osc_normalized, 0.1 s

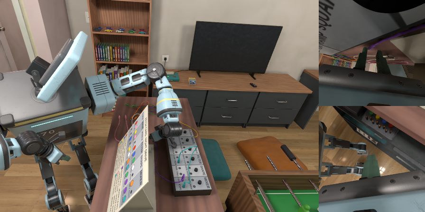R 286 10 60, -17 50 -85, 95 31 -1, 0. L 319 455 26, -69 -6 -72, 10 -99 -1, 23. Base. Camera 1005 -9 781, -68 48 -55, 54 84 7

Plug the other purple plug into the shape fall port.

[0.000, 0.000, 0.000, 0.000, 0.000, 0.000, 0.99, 0.003, -0.001, -0.018, 0.000, 0.000, 0.000, 0.57, 0.000, 0.000, 0.000]
